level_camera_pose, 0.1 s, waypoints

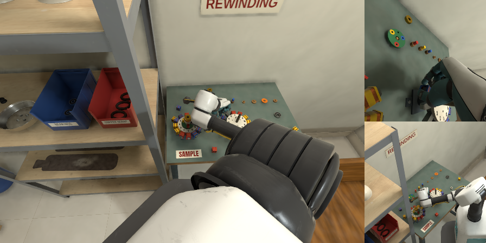R 180 646 475, 31 94 -16, 45 0 89, 4, tips 15 33 124, 16 60 125, 6 44 74, -10 40 66, -22 39 60. Base. Head -45 55. Camera 1528, 0 82 57, 100 0 0
R545661369531594484545500589004t500500500i500500500m500500500r500500500l500500500 B500500500 E500500

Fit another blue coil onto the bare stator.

R547662368531594484545500589004t500501500i500501500l501500499 E502500
